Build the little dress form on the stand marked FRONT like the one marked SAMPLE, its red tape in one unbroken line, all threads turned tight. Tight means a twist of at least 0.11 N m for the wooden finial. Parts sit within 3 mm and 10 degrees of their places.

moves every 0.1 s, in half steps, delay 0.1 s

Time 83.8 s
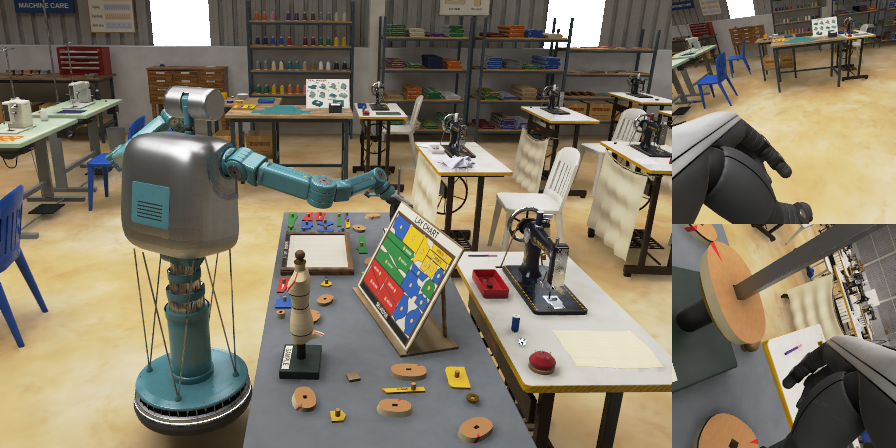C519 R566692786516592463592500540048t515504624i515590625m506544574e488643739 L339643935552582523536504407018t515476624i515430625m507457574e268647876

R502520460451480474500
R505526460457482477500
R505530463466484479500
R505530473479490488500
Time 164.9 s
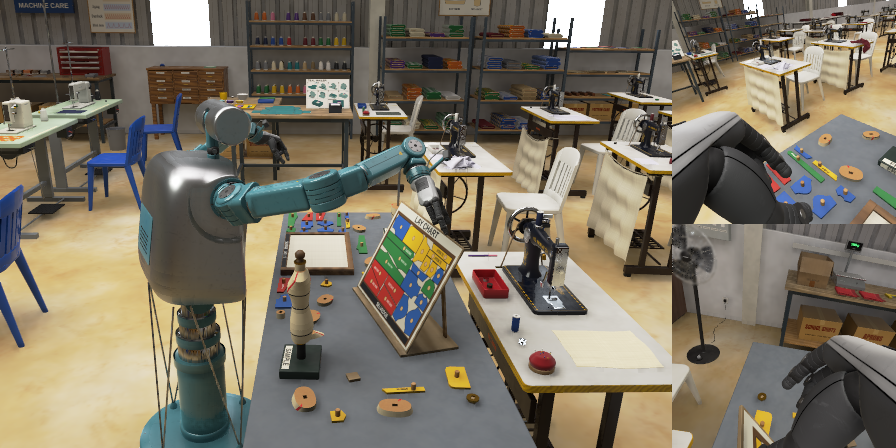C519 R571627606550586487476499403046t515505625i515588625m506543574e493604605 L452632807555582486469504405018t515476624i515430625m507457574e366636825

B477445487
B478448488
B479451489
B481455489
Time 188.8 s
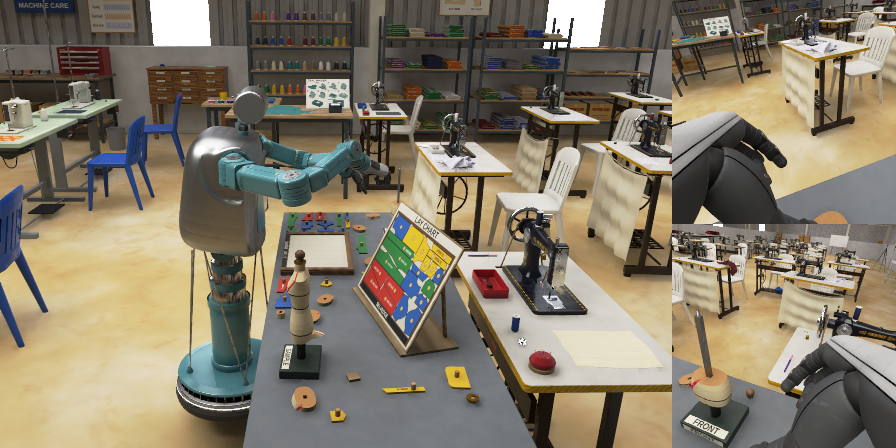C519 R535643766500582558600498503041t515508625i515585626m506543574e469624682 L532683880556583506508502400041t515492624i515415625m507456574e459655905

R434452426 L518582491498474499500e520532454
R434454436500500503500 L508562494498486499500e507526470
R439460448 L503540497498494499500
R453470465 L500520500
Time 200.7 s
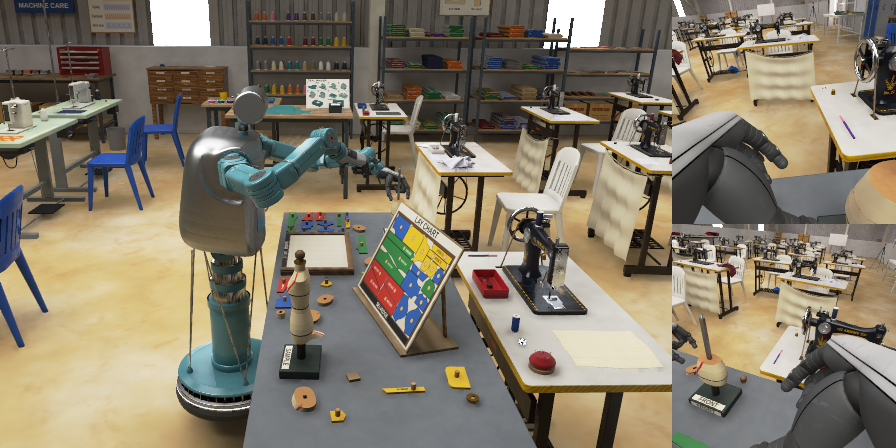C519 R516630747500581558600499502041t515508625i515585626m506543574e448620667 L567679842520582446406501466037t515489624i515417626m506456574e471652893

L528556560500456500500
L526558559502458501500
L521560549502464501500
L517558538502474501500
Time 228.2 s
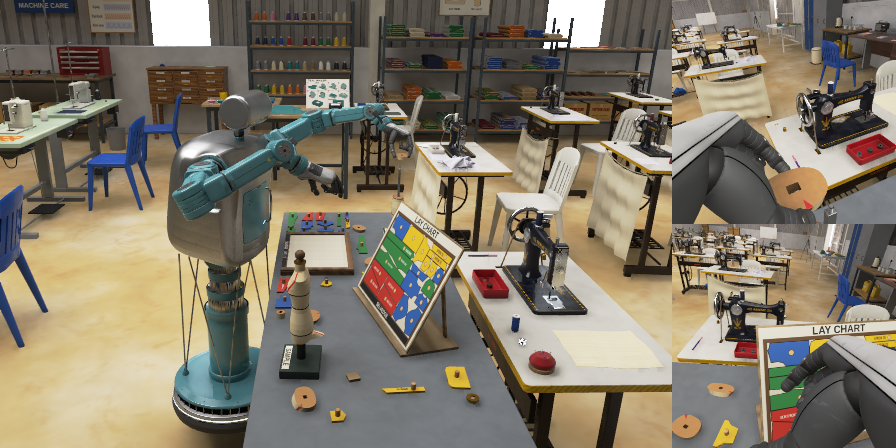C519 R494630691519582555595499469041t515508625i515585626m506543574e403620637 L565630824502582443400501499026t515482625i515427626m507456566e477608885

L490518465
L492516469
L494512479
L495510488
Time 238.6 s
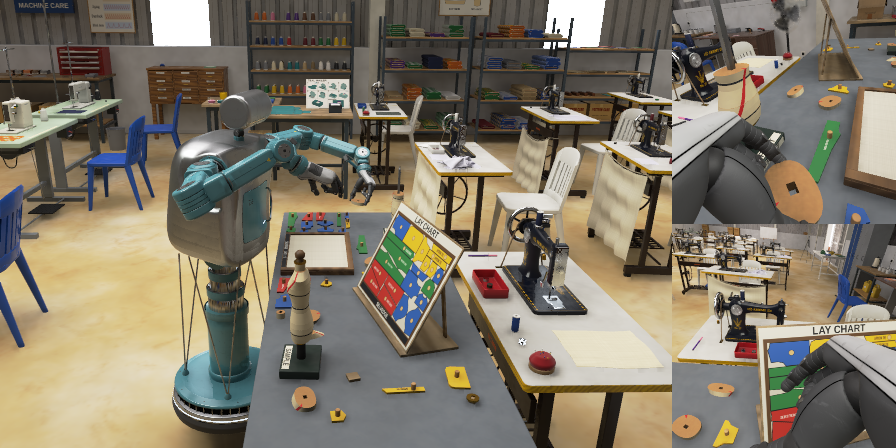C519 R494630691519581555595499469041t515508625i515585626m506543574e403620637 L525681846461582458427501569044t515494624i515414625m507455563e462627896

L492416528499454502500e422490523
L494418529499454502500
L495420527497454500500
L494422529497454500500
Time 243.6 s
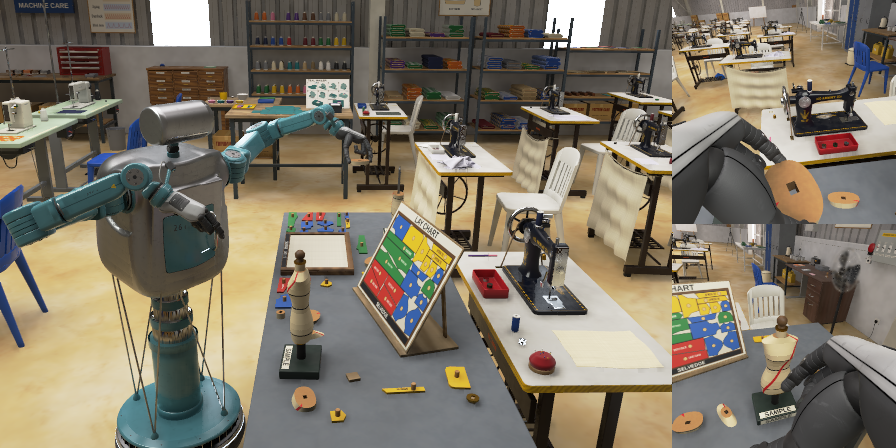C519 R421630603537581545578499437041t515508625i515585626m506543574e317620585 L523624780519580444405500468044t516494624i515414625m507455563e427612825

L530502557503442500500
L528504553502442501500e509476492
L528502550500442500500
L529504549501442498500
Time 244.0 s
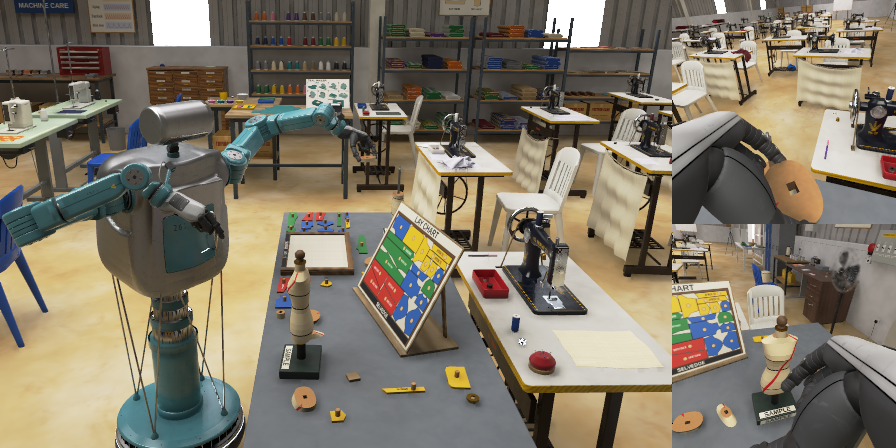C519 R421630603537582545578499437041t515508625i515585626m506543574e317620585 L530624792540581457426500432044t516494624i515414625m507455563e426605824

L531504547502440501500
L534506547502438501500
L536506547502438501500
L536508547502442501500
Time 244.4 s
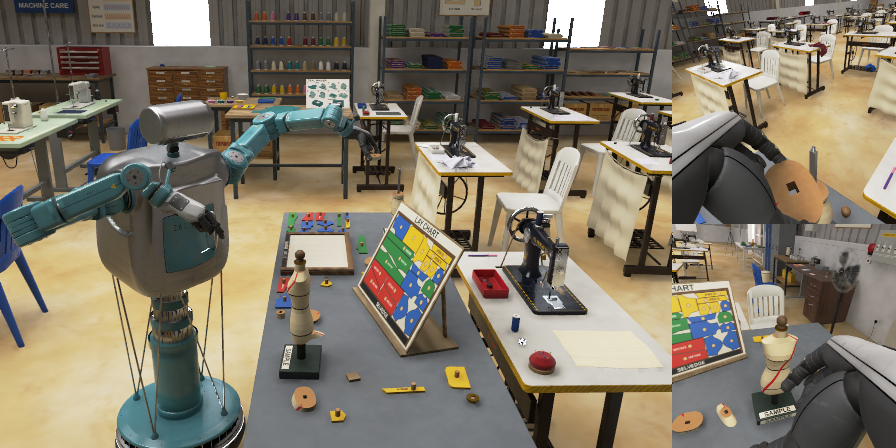C519 R421630603537582545578499437041t515508625i515585626m506543574e317620585 L537625804554581478462500407044t516494624i515414625m507455563e434602820

L535508543502448501500
L531510537502456501500
L524510528500472500500
L516510519500486500500
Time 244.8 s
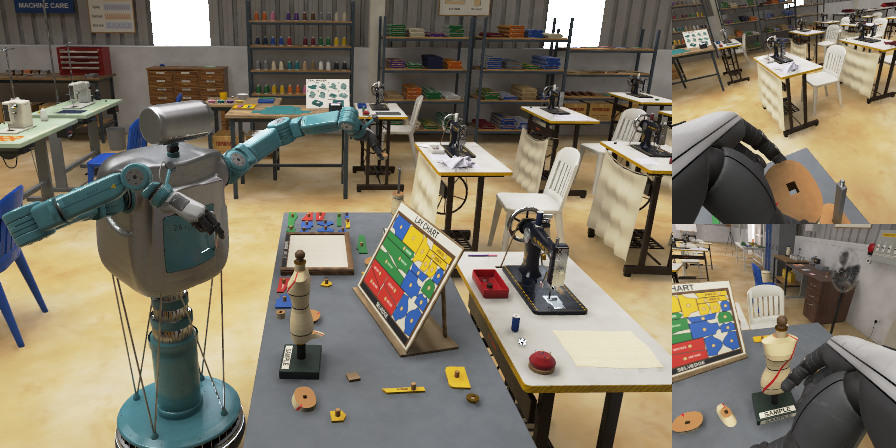C519 R421630603537582545578499437041t515508625i515585626m506543574e317620585 L544627813557582498497500400044t516494624i515414625m507455563e448606814

L505504510500494500500
L502502501
Lt499486499
hold
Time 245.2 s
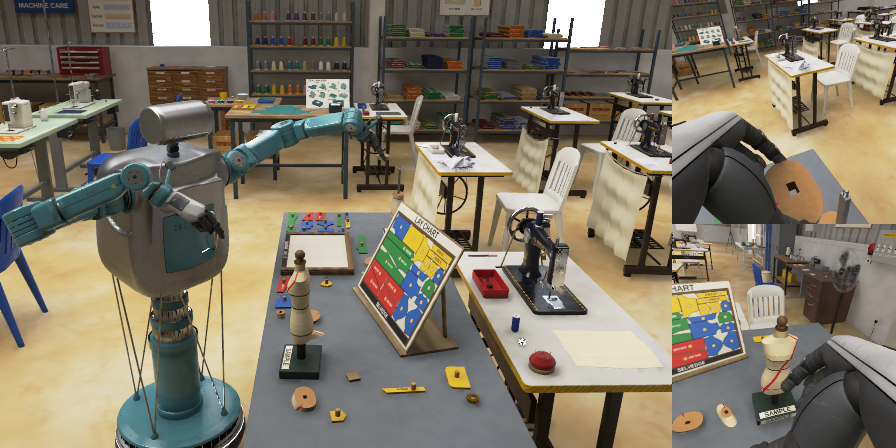C519 R421630603537582545578499437041t515508625i515585626m506543574e317620585 L545627815557582501501500400044t516494624i515414625m507455563e452608813

L500500500
hold
L500500503
hold
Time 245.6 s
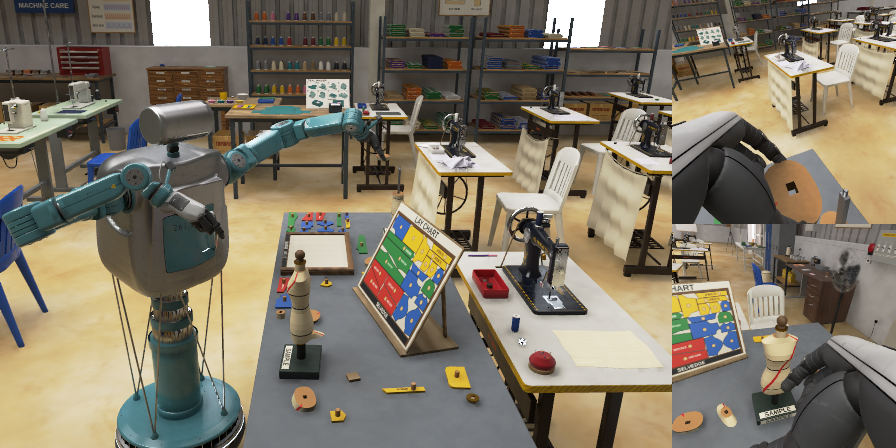C519 R421630603537582545578499437041t515508625i515585626m506543574e317620585 L545627815557582501501500400044t514493624i515414625m507455563e452608813

hold
hold
L508500499t501487500
L517502499
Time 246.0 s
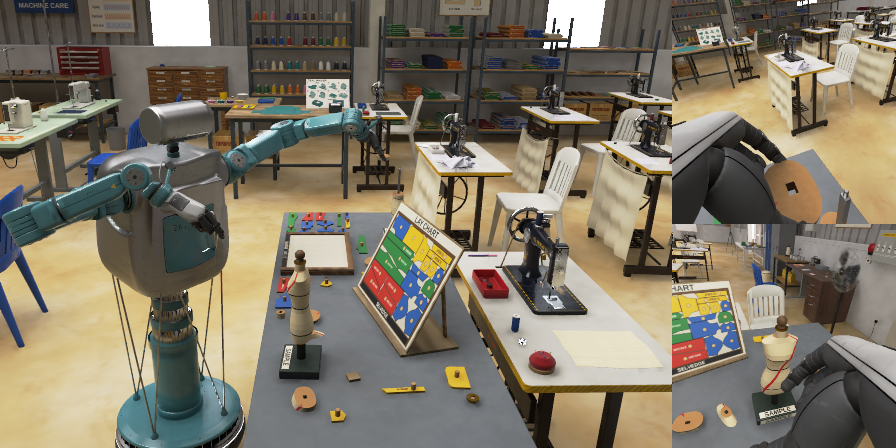C519 R421630603537582545578499437041t515508625i515585626m506543574e317620585 L546627815557582501501500400044t514493624i515414625m507455563e451608813

L530508499
L537512500503498500500
L537516503e532516478
L536518504
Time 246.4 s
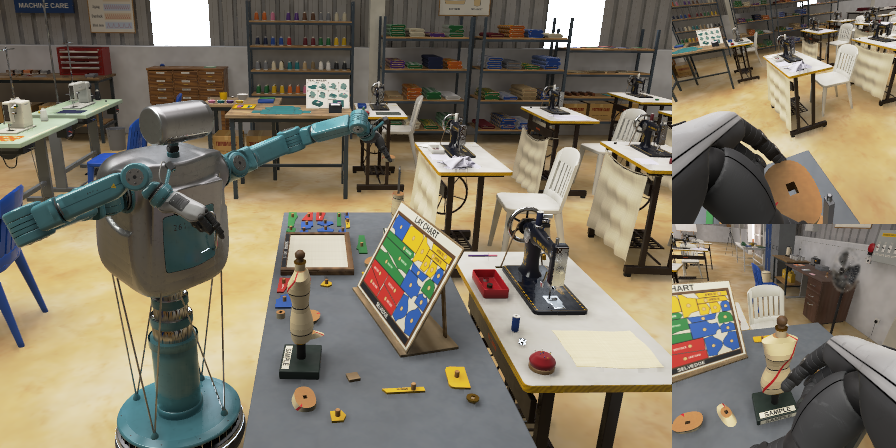C519 R421630603537582545578499437041t515508625i515585626m506543574e317620585 L552629815557582502501501400044t514494624i515414625m507455563e457613809

L536512501
L535514499
L534514497500498500500
L525512498
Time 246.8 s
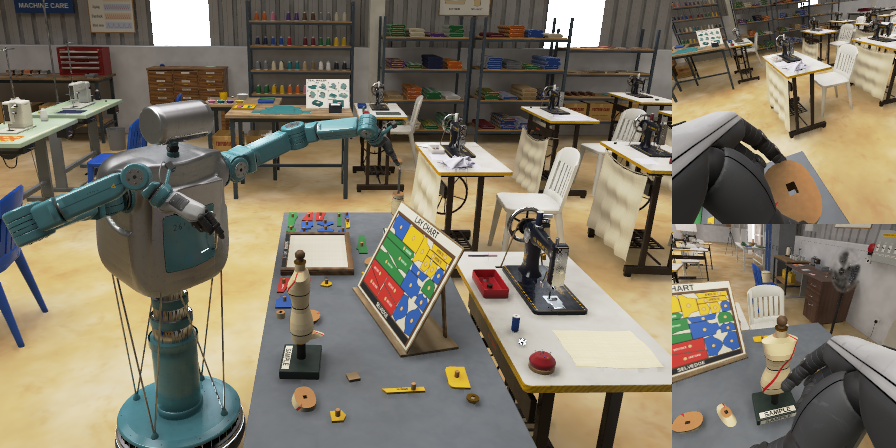C519 R421630603537582545578499437041t515508625i515585626m506543574e317620585 L559633815557582502502501400044t514494624i515414625m507455563e461608804

L514508499
L504508501t502486500
L500510500
L500514500
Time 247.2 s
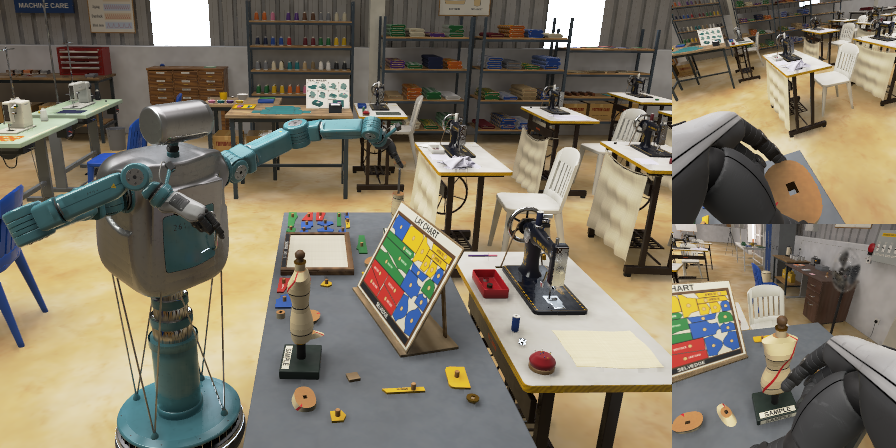C519 R421630603537582545578499437041t515508625i515585626m506543574e317620585 L562635815557582503502501400044t515494624i515414625m507455563e464605801

L500514500
L500514500
L500518500
L500524500
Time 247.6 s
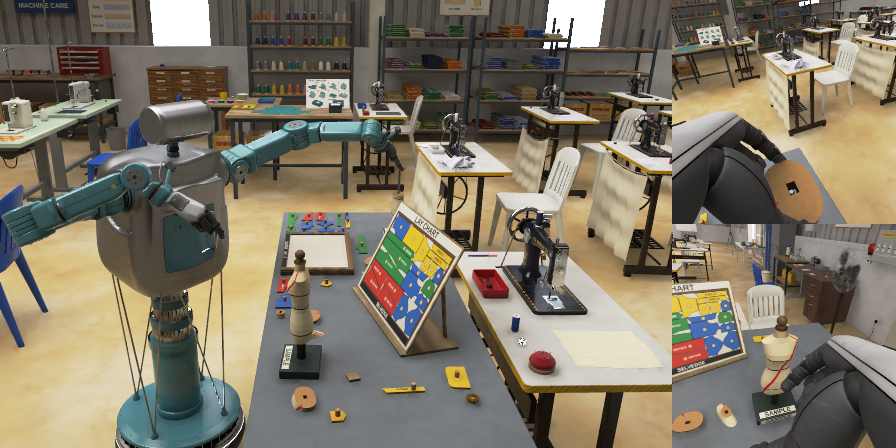C519 R421630603537582545578499437041t515508625i515585626m506543574e317620585 L562638815557582503502501400044t515493624i515414625m507455563e464606802

L500534500
L500550500
L502564501
L502572501
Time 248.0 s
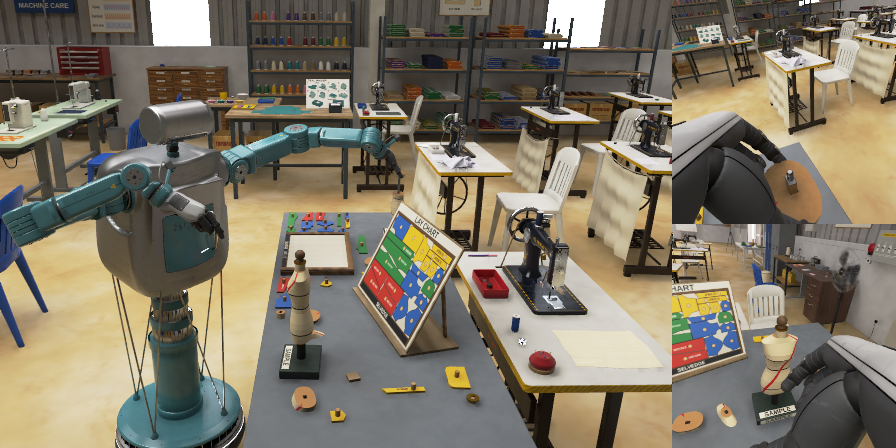C519 R421630603537581545578499437041t515508625i515585626m506543574e317620585 L562646815557582502502501400043t515493624i515414625m507455563e464610803

L500568500
L500558500
L502544501
L500528500
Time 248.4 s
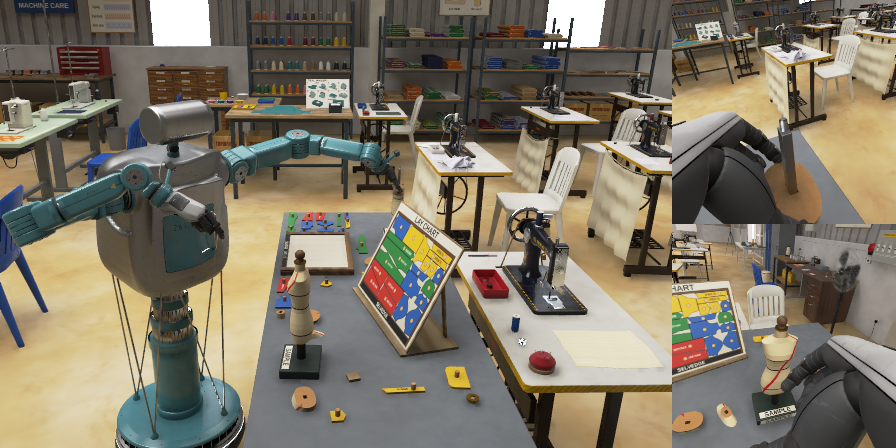C519 R421630603537582545578499437041t515508625i515585626m506543574e317620585 L562659815557582503502502400043t515493624i515414625m507455563e464615804

L500516500t501492500i501508500
Lt500499500i500501500
L502502501t500501500i500499500
Lt500501500i500498500
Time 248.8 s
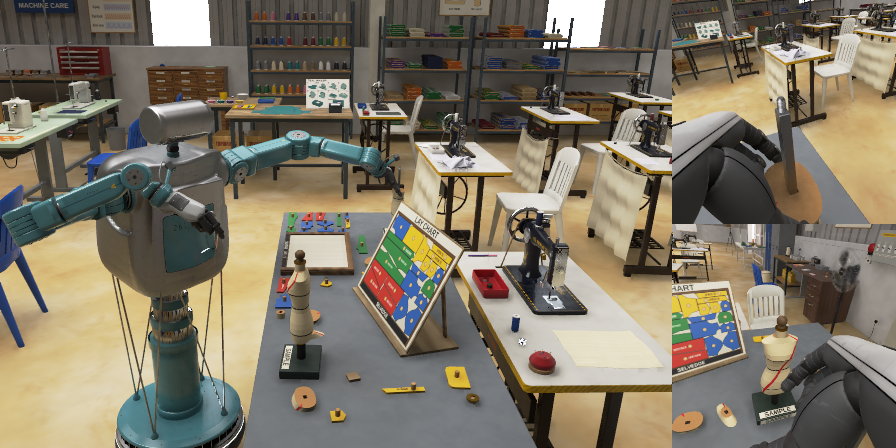C519 R421630603537582545578499437041t515508625i515585626m506543574e317620585 L562662815557582503502501400045t515494624i515413625m507455563e464616804

Lt500502500i500498500
Lt500502500i500497500
Lt500505500i500495500m500501503
Lt500503500m500501507
Li500497500m500502507
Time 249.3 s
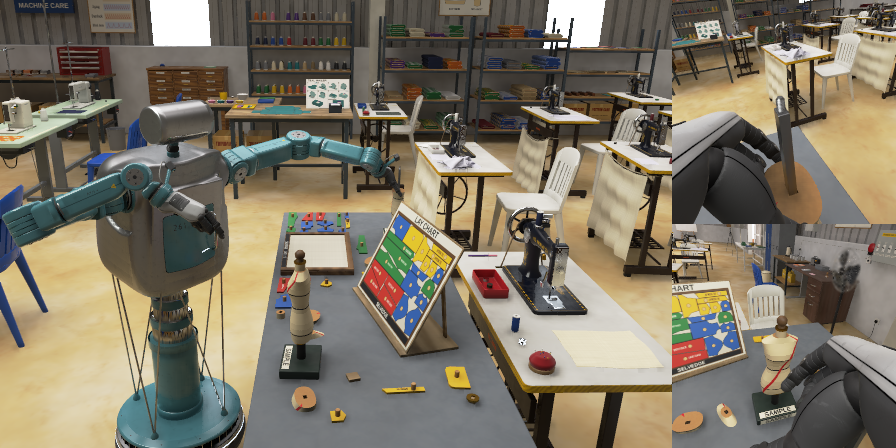C519 R421630603537582545578499437041t515508625i515585626m506543574e317620585 L562663815557582502502501400050t515498624i515410625m507456564e464616804

Lm500500506
Lm500500505
hold
hold
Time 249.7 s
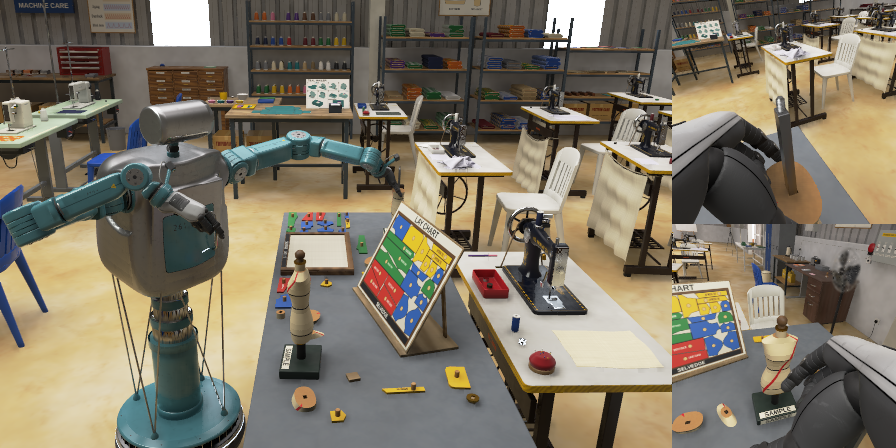C519 R421630603537582545578499437041t515508625i515585626m506543574e317620585 L562663815557582502502501400052t515499624i515407626m507457572e464616804

L496496499
L488490495
L479480482
L471472463500502500500
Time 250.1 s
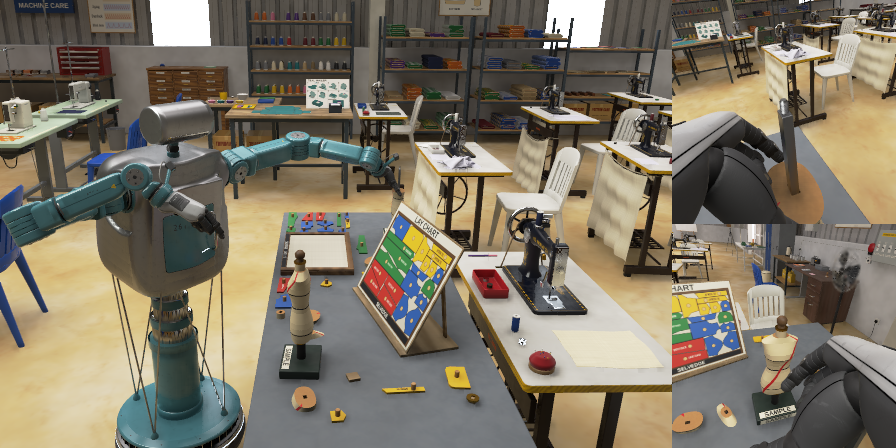C519 R421630603537582545578499437041t515508625i515585626m506543574e317620585 L561661815557582502502501400052t515499624i515407626m507457574e463618805

L462468436500504500500e488576511
L455468417501506498500e496550502
L450472408501512498500e496528502
L451474403500516497500
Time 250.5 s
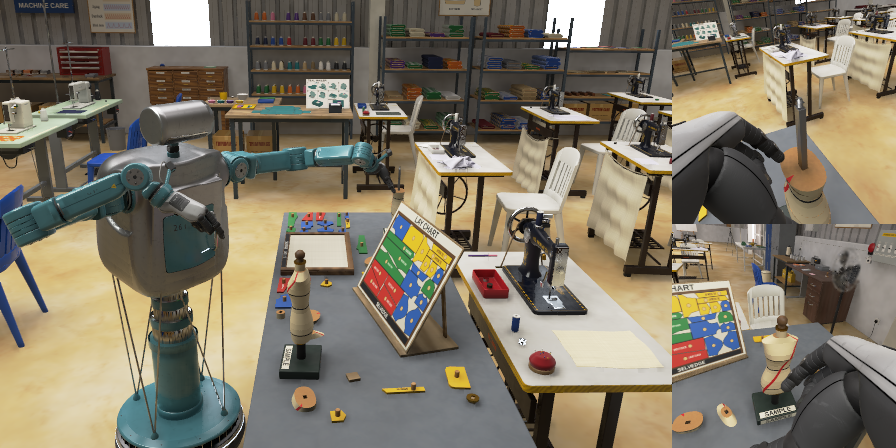C519 R421630603537582545578499437041t515508625i515585626m506543574e317620585 L553655802557582501500502400053t515499624i515407626m507457574e461631807

L451480403498520499500
L451482403498526499500
L448482403498530499500
L446482407498532499500
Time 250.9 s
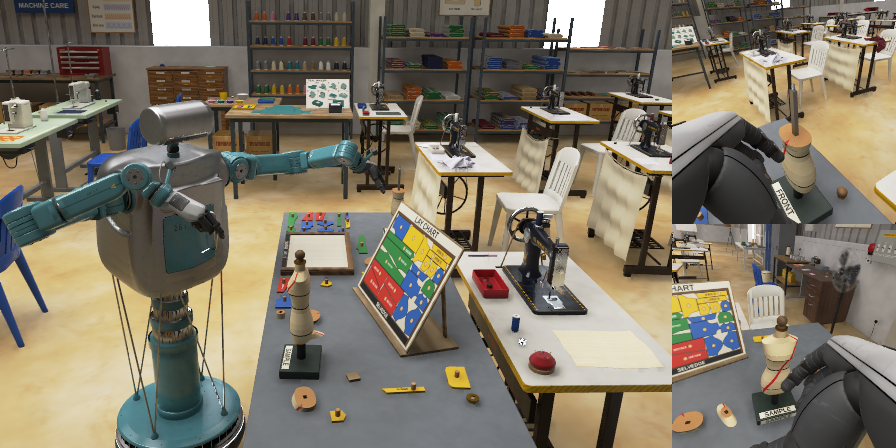C519 R421630603537582545578499437041t515508625i515585626m506543574e317620585 L543650782559580492485502401053t515499624i515407626m507457574e460635807

L443482410500536500500
L440482413500538500500e497502503
L439482417499542502500
L441482418499544502500
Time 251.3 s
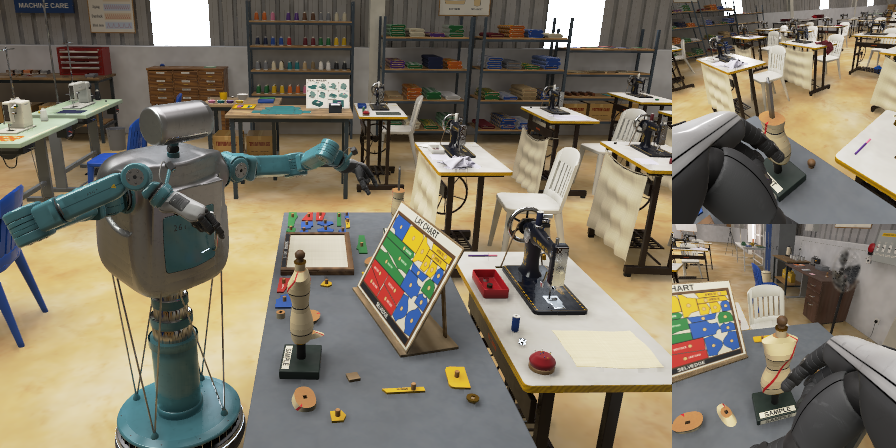C519 R421630603537582545578499437041t515508625i515585626m506543574e317620585 L531646762557579478461502408053t515499624i515407626m507457574e460636807

L441484421500548503500
L441484424500552503500
L444484426502554504500
L447482429503554503500
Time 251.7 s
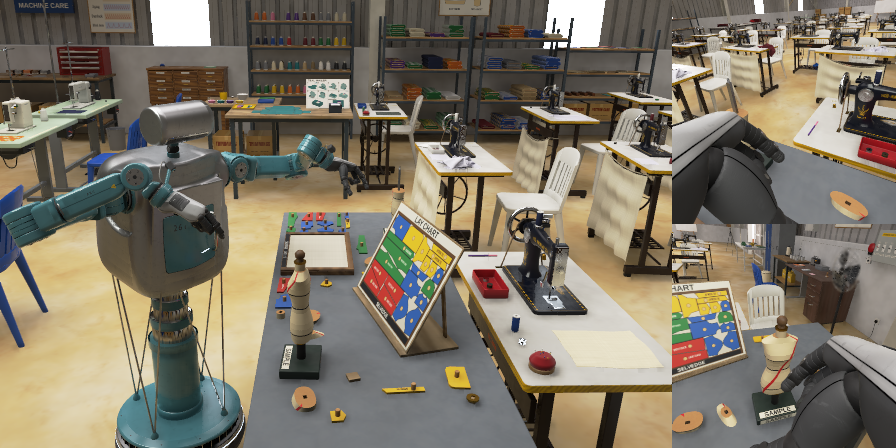C519 R421630603537582545578499437041t515508625i515585626m506543574e317620585 L518642745546580461433502426053t515499624i515407626m507457574e460638807

L455484436503554503500
L464486443502548504500
L475490455502534504500
L483494470502518501500
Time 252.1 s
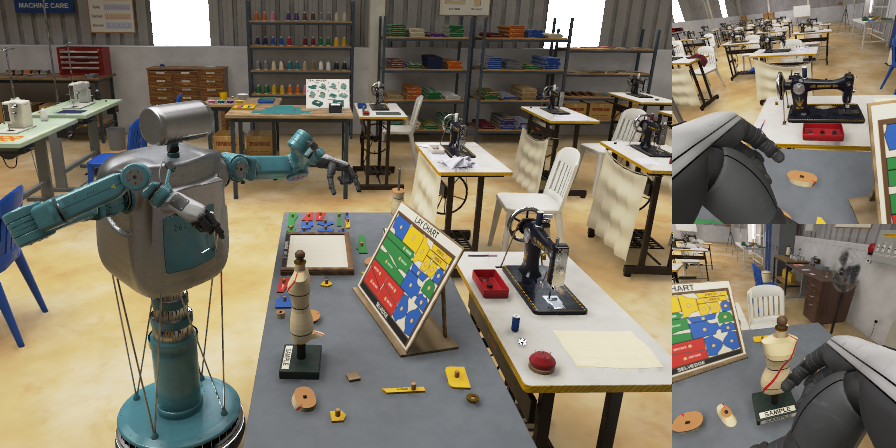C519 R421630603537582545578499437041t515508625i515585626m506543574e317620585 L508638731528582449411502455053t515499624i515407626m507457574e461637806

L492496485
L497498495499502502500
hold
hold
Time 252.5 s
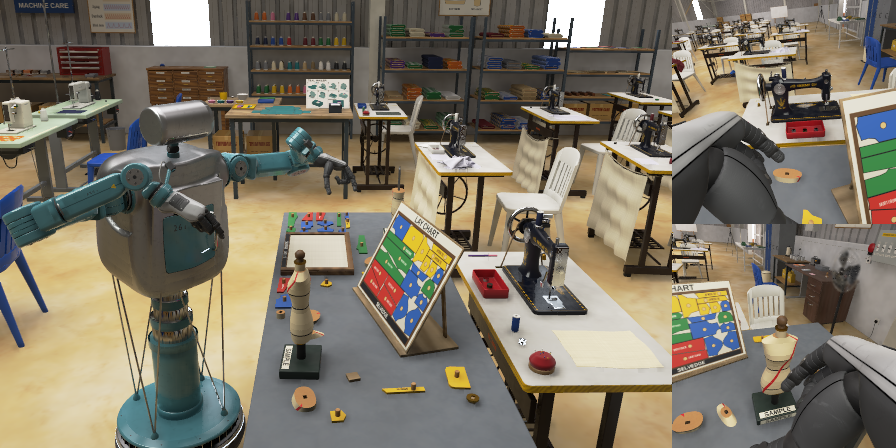C519 R421630603537582545578499437041t515508625i515585626m506543574e317620585 L505637727523582448407502462053t515499624i515407626m507457574e461633807

hold
L505498497498500499500
L517492486491500498500
L530482473483502496500
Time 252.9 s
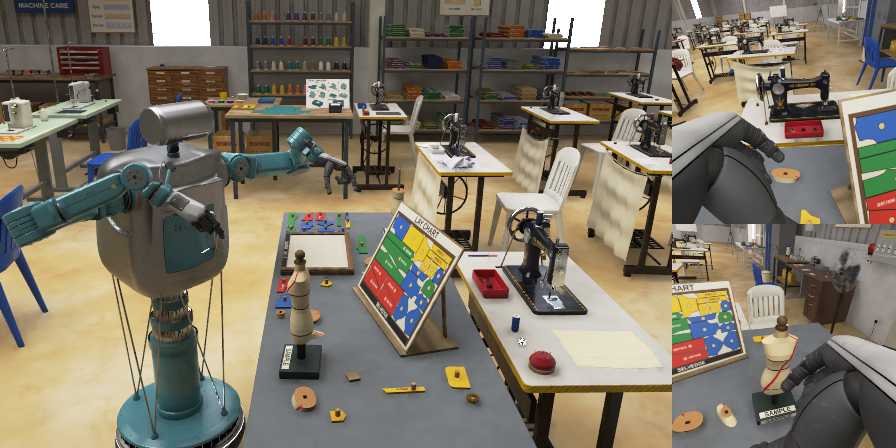C519 R421630603537582545578499437041t515508625i515585626m506543574e317620585 L506637727523581447407502462053t515499624i515407626m507457574e461633807

L542472463475502492500
Re500502500 L555464460469502490500e504474498
L565456461463502487500e503476497
Re500502500 L571452471462500486500e500476500
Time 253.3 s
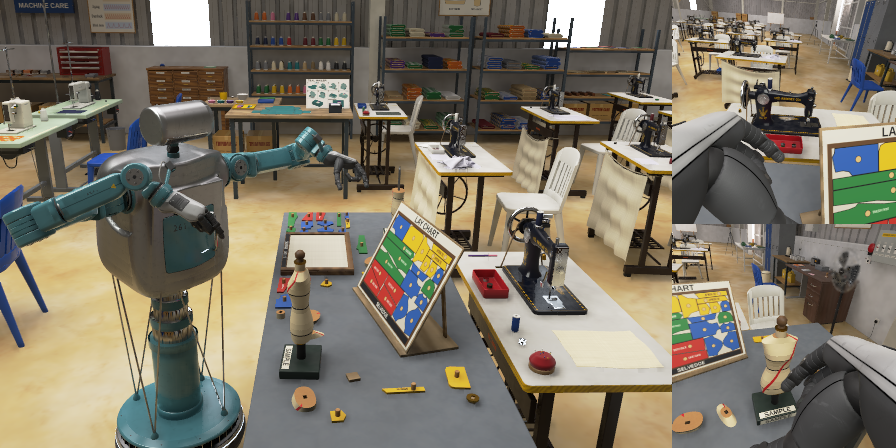C519 R421630603537582545578499437041t515508625i515585626m506543574e317620585 L516630718526569432407499464053t515499624i515407626m507457574e462627807

L571450484462500486500e497474503
L568450497463500485500
L559456508468500486500
L552466513475498489500
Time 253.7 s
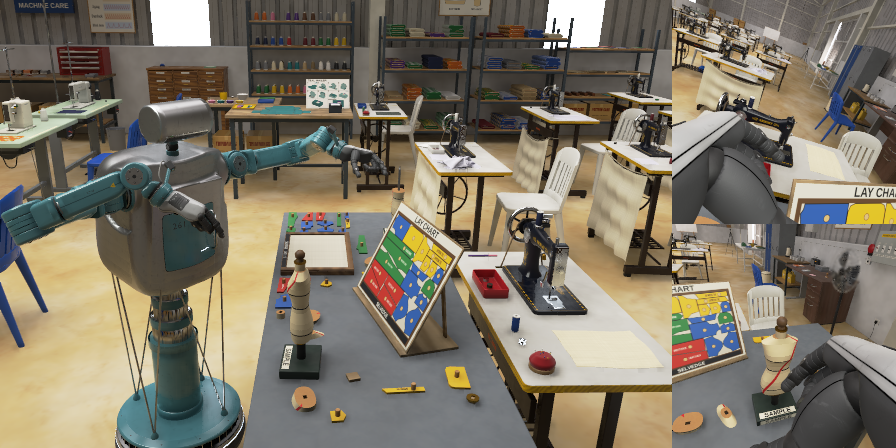C519 R420630603537581545578499437041t515508625i515585626m506543574e316619585 L530619715531546417407499464053t515499624i515407626m507457574e462624807

L538474514482498490500
L518484510490498494500
L506494505
L502498501498500499500
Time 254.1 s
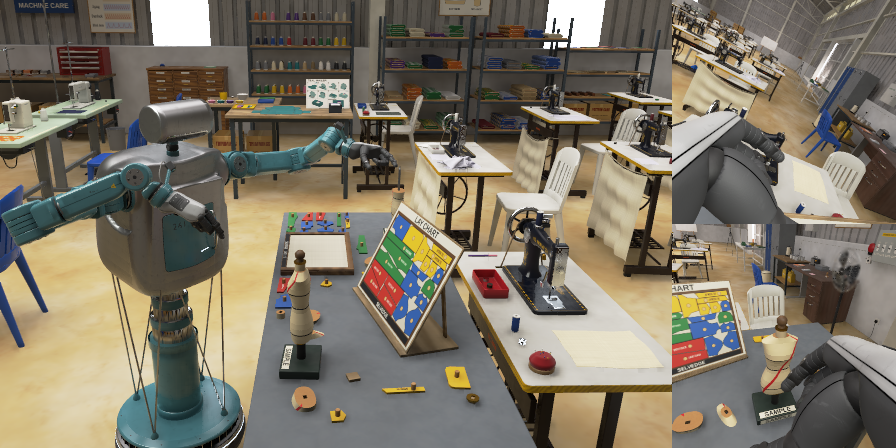C519 R421630603537582545578499437041t515508625i515585626m506543574e316619585 L537614718534535413407500463053t515499624i515407626m507457574e463632805

hold
hold
hold
Le506522490
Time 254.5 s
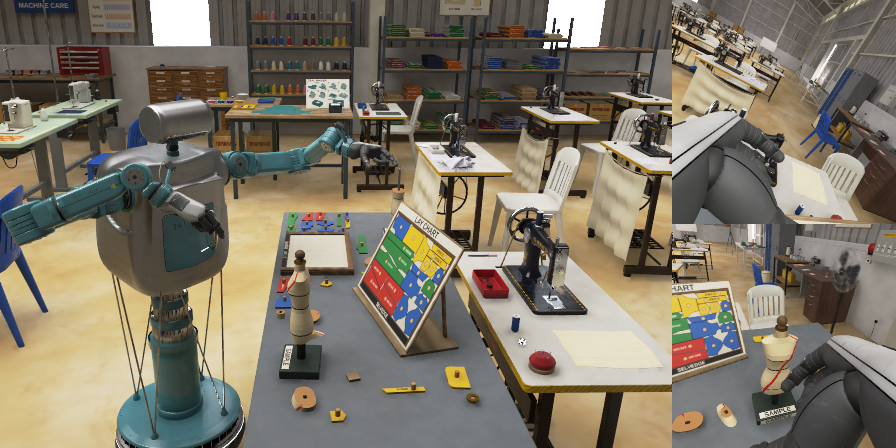C519 R421630603537582545578499437041t515508625i515585626m506543574e316619585 L537614718534534412407500464053t515499624i515407626m507457574e463632805

Le514550475
Le518566460
Le519566453
Le518564447
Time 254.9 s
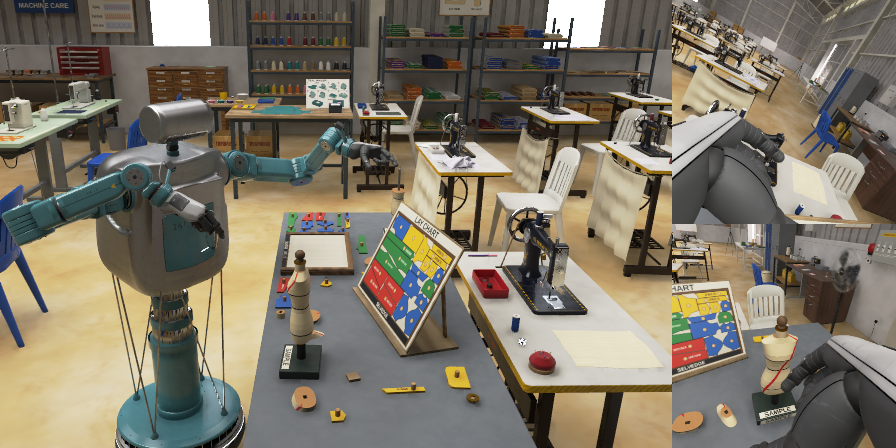C519 R421630603537582545578499437041t515508625i515585626m506543574e316619585 L537614718534534412407500464053t515499624i515407626m507457574e465641800

Le516560440
Le515556436
Le512546439
hold
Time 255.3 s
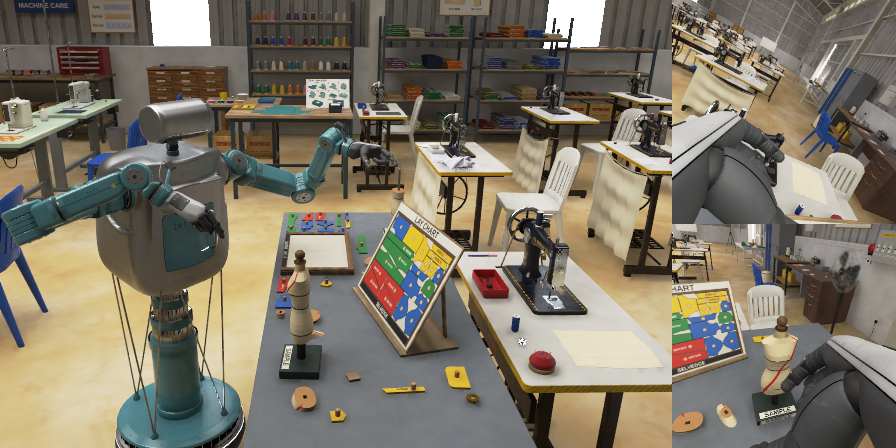C519 R421630603537582545578499437041t515508625i515585626m506543574e316619585 L537614718534534412407500464053t515499624i515407626m507457574e469654788

hold
hold
hold
hold
L493504489t500505500i500496500
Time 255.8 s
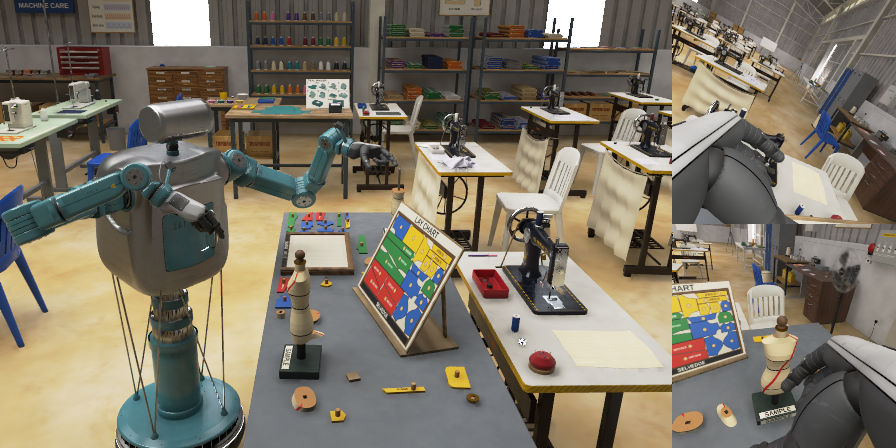C519 R421630603537582545578499437041t515508625i515585626m506543574e316619585 L537614718534534413407500464053t515499624i515407626m507457574e469657784

L484510479500502500500t500506500i500494500
L471520457502508501500
L460534439506516502500
L453542429509524502500
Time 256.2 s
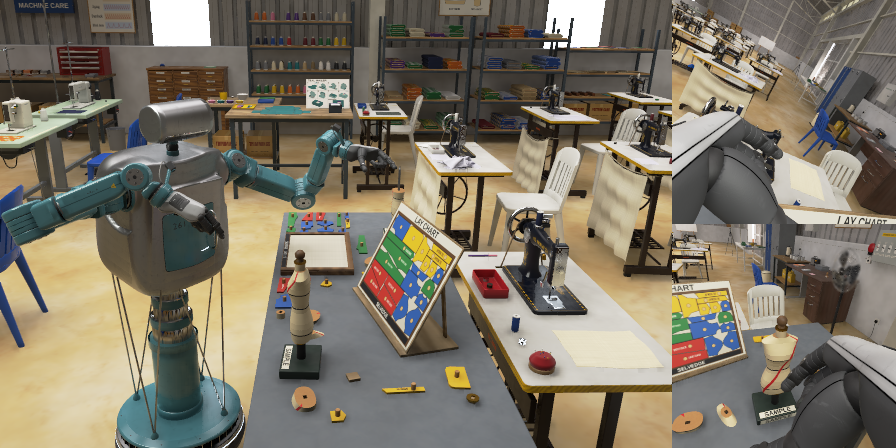C519 R421630603537582545578499437041t515508625i515585626m506543574e316619585 L534616713532535412406500466061t515505624i515401625m507457574e469659783

L448548425510532503500
L448552425513538503500
L451552425514542502500
L456554428514544499500
